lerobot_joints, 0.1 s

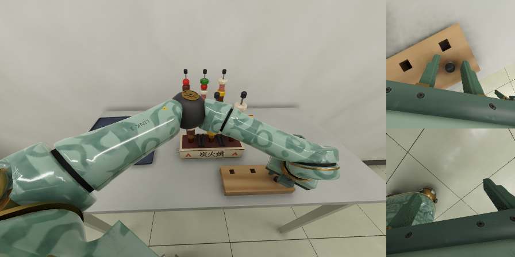R joints 19 64 -43 94 77 -71 44, 368 -434 597, 0 0 -100, 0 -100 0, 110. L joints 101 -5 -101 82 -141 91 58, 526 -107 853, 39 -5 -92, -13 -99 -1, 38. Torso joints 236. Base. Head 30 42. Camera 183 41 1277, 64 37 -67, 50 -87 0
{"right_j1.pos": 19.1, "right_j2.pos": 63.5, "right_j3.pos": -42.8, "right_j4.pos": 93.8, "right_j5.pos": 76.6, "right_j6.pos": -71.4, "right_j7.pos": 44.2, "right_grip.pos": 100, "left_j1.pos": 100.7, "left_j2.pos": -5.3, "left_j3.pos": -100.8, "left_j4.pos": 82.4, "left_j5.pos": -140.9, "left_j6.pos": 91.4, "left_j7.pos": 58.1, "left_grip.pos": 34, "t1.pos": 236.4, "forward.pos": 0.0, "left.pos": 0.0, "turn_left.pos": 0.0, "pan.pos": 29.9, "tilt.pos": 41.9}

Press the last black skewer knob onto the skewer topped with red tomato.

{"right_j1.pos": 19.1, "right_j2.pos": 63.5, "right_j3.pos": -42.8, "right_j4.pos": 93.8, "right_j5.pos": 76.6, "right_j6.pos": -71.4, "right_j7.pos": 44.2, "right_grip.pos": 100, "left_j1.pos": 100.8, "left_j2.pos": -5.6, "left_j3.pos": -101.1, "left_j4.pos": 82.3, "left_j5.pos": -141.2, "left_j6.pos": 91.5, "left_j7.pos": 58.3, "left_grip.pos": 0, "t1.pos": 236.4, "forward.pos": 0.0, "left.pos": -0.1, "turn_left.pos": 0.0, "pan.pos": 29.8, "tilt.pos": 41.9}
